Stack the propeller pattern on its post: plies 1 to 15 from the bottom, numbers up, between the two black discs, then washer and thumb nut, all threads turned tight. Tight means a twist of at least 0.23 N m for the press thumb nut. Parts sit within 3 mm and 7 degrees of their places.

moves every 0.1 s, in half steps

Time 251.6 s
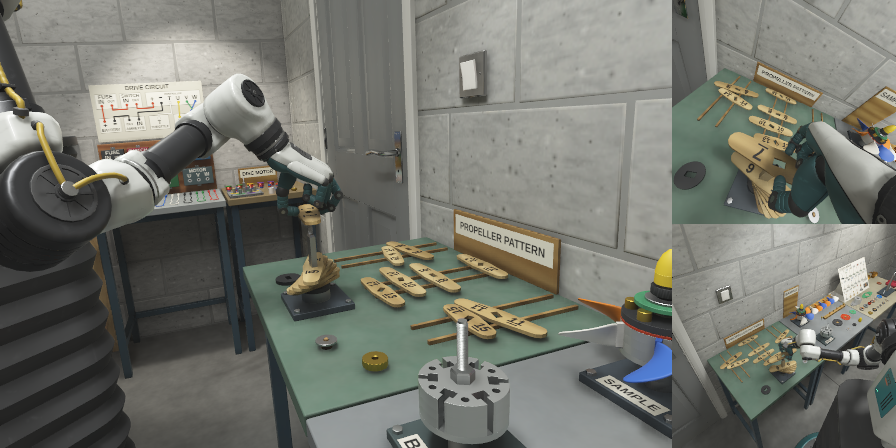C513 R487543436494598519599503517020t517522607i517569608m506545563r490543556l478542551e428520356

R497500501495498511500
R497502501
R497506501498500506500
R497510501
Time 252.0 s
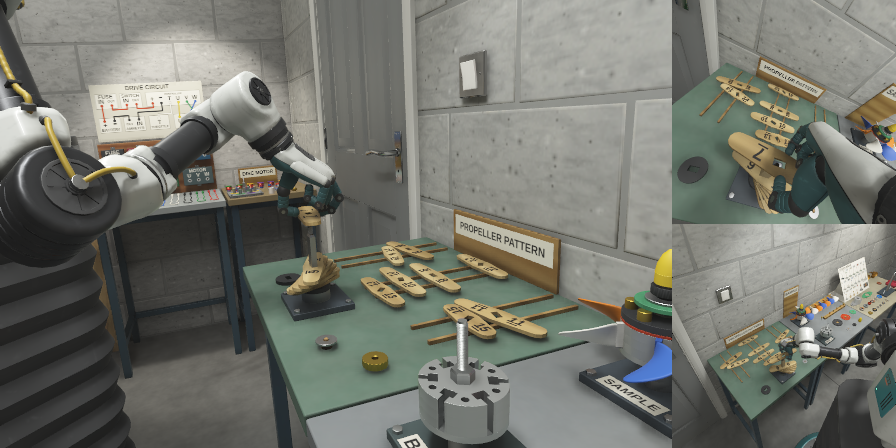C513 R487544436488598517598509517020t517522607i517569608m506545563r490543556l478542551e430519356

R497512501
R499522502
R499532502
R499532502
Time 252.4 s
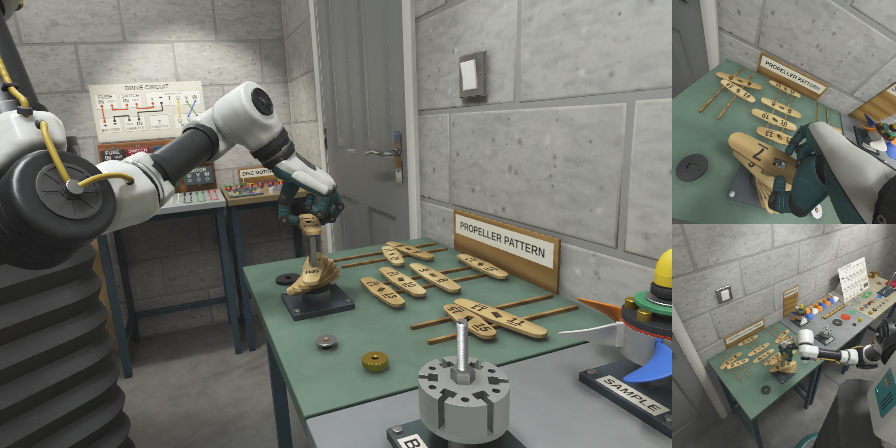C513 R487548436488598517598509517020t517522607i517569608m506545563r490543556l478542551e428520356

R497524501
R497518501
R499520502
R499532502
